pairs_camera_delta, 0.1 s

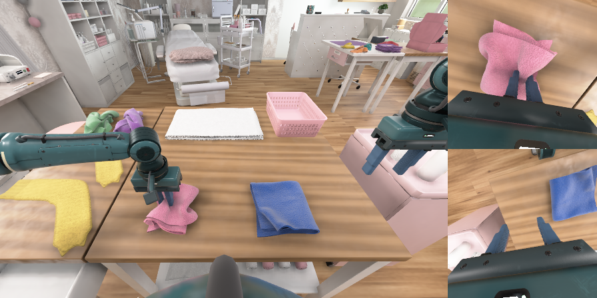R 359 43 399, 0 77 64, -100 0 1, 60. L -167 151 516, 2 77 64, -100 2 1, 15. Base. Head 0 40. Camera 1280, 0 -77 -64

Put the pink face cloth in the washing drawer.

R: position x=+0 y=+0 z=+0 | L: position x=+4 y=-16 z=-13 rotation rx=+0.0 ry=+0.1 rz=+0.4 grip=-7 | base forward=+0 left=+0 turn_left=+0.0
